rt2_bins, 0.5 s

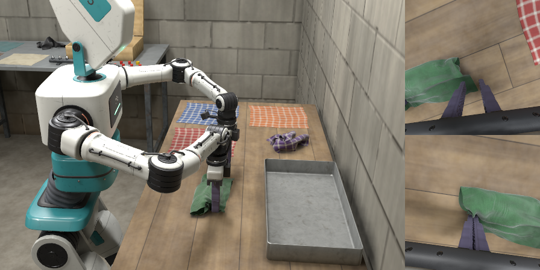R 464 -99 15, 0 0 -100, 9 100 0, 2. L 503 119 42, 0 0 -100, 32 95 0, 34. Base. Camera 432 -1441 876, -1 91 -41, 100 1 0

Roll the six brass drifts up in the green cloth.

0 128 128 128 128 128 128 255 130 129 129 128 128 62 187 128 128 128
